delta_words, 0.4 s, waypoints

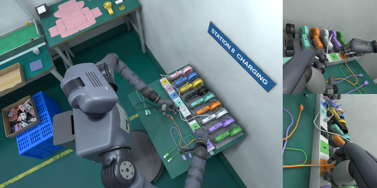R 218 1172 279, 35 92 17, -5 -16 99, 11, tips 15 29 124, 15 65 126, 6 44 76, -10 41 65, -22 40 58. L 48 1113 397, 25 53 -81, -95 -2 -30, 15, tips 17 -26 107, 17 -68 108, 7 -43 74, -10 -40 66, -22 -39 60. Base. Camera 1224, -12 88 45, 99 14 0

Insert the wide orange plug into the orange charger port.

R right 3 up 4 away 1 tipnear 5 ccw 10 tipleft 4 open 4t502497501i500499500m500500499r500499500l501499501 L right 1 down 1 near 1 open 1t500500501i500501500m500500500l500500500 B500500500
